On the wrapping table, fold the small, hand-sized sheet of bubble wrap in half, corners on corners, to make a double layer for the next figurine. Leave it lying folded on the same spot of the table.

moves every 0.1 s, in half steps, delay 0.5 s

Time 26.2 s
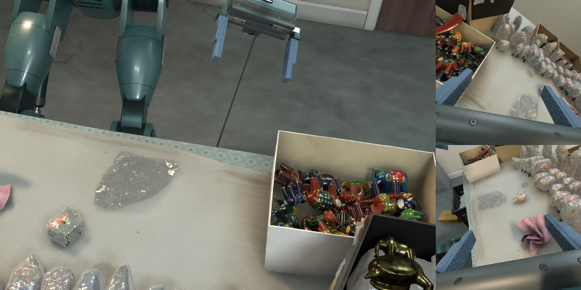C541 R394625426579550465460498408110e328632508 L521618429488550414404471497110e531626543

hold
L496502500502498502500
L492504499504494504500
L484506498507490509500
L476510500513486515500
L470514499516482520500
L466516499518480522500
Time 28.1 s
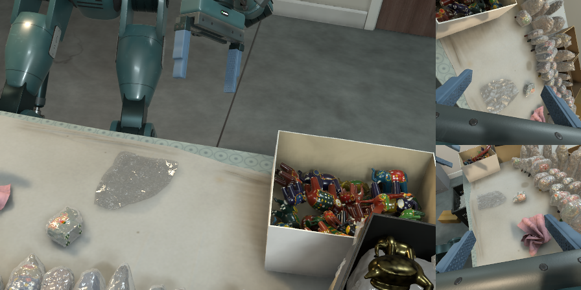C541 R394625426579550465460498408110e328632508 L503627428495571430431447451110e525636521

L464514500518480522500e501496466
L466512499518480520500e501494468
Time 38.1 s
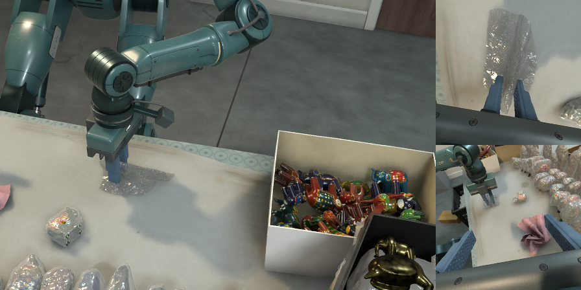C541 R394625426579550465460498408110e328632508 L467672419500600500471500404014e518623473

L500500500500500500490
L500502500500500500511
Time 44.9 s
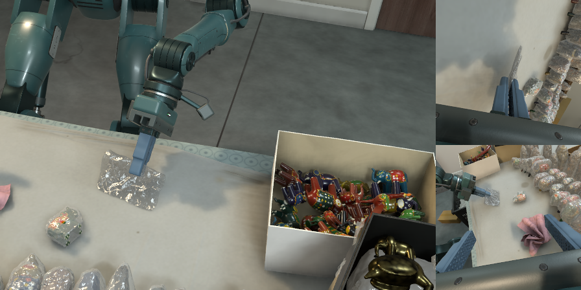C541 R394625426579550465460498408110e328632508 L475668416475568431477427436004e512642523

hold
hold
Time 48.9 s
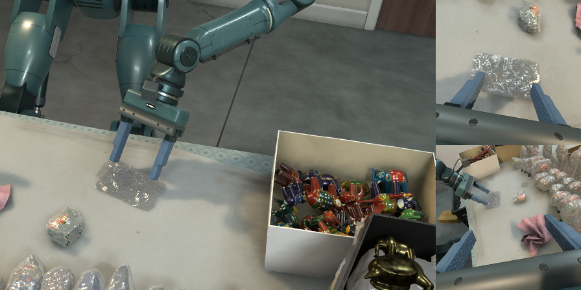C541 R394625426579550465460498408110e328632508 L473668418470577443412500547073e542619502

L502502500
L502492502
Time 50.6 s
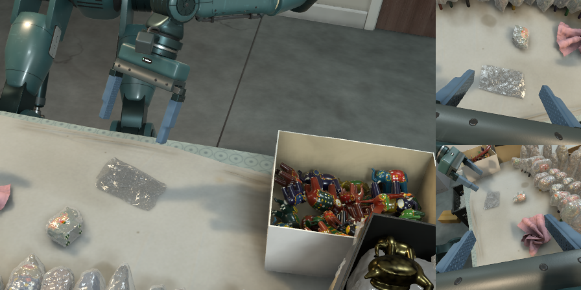C541 R394625426579550465460498408110e328632508 L473644418473582449412500547104e546611494

hold
hold
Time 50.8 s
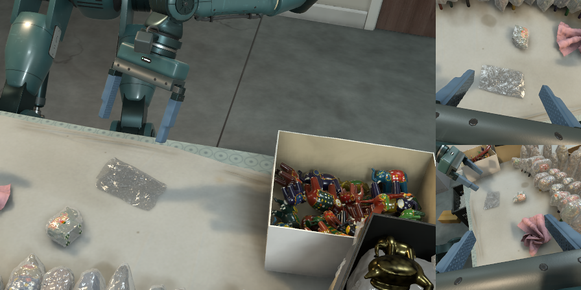C541 R394625426579550465460498408110e328632508 L473644418473582449412500547104e545611493

hold
hold
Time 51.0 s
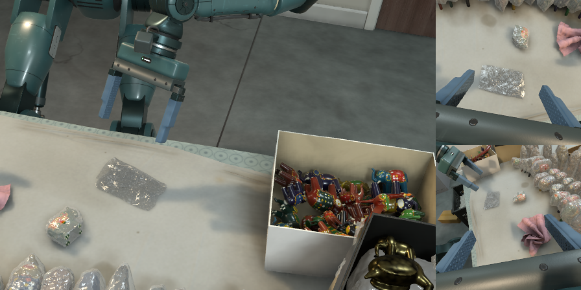C541 R394625426579550465460498408110e328632508 L473644418473582449412500547104e545611493

hold
hold
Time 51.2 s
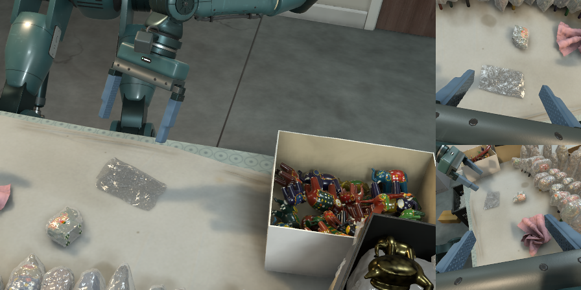C541 R394625426579550465460498408110e328632508 L473644418473582449412500547104e545611493

hold
hold
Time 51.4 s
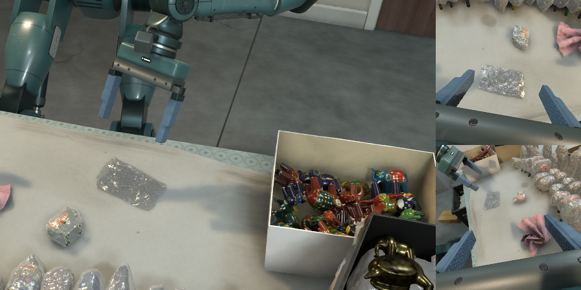C541 R394625426579550465460498408110e328632508 L473644418473582449412500547104e545611493

done
